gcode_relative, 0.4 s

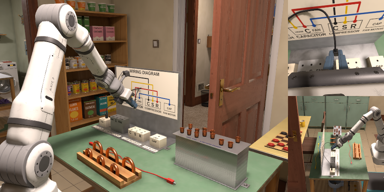R 650 244 982, 74 1 -68, 2 -100 0, 11. Base. Camera -118 -631 1296, 67 70 -23, 72 -69 -1

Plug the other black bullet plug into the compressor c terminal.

G91 G1 X-10.8 Y-9.6 Z-50.5 A0.1 B-1.8 C0.8 S0.2
